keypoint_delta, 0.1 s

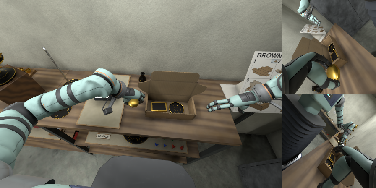R 329 435 227, -14 99 0, -99 -14 2, 81, tips 13 -31 89, 18 110 90, 3 111 91. L -36 459 292, -5 98 20, -98 -1 -20, 45, tips 12 -9 104, 18 -66 105, 3 -66 105. Base. Head 6 50. Camera 576, -1 81 59, 100 1 0

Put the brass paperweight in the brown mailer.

R500500500500500500500500500t500500500i500500500m500500500 L541501508517501503488500497t500478497i500510499m501511497 B500500500
